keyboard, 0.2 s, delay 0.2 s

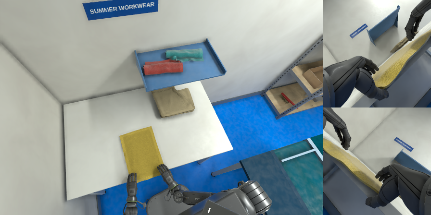R 59 1212 150, -39 71 58, -39 -70 59, 55, tips 13 5 104, 18 73 106, 3 73 105, -11 74 102, -23 74 92. L -109 1212 101, -4 71 70, 3 71 -71, 55, tips 12 -5 105, 18 -73 105, 3 -73 105, -10 -73 102, -23 -75 92. Base. Camera 1214, 5 88 47, 100 -6 0

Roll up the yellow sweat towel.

R> f1 s2 L> d2 f2 s4
